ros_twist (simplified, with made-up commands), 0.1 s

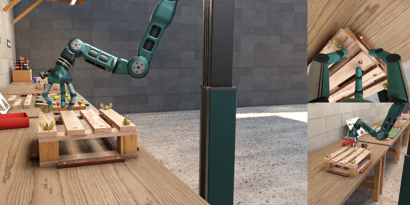R 525 62 129, 1 0 -100, -81 -58 0, 60, tips 0 -40 153, 33 19 153, -33 19 153. Base. Camera 173 1365 306, -2 -99 -13, -100 2 0

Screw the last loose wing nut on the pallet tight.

twist: {linear: {x: 0.095, y: 0.085, z: 0.002}, angular: {x: 0.00, y: 0.00, z: 0.00}}
gripper: {position: 0.059}
thumb: {thumb_x: 0.000, thumb_y: 0.000, thumb_z: 0.000}
index: {index_x: 0.000, index_y: 0.000, index_z: 0.000}
middle: {middle_x: 0.000, middle_y: 0.000, middle_z: 0.000}
cmd_vel: {linear: {x: 0.000, y: 0.000}, angular: {z: 0.00}}
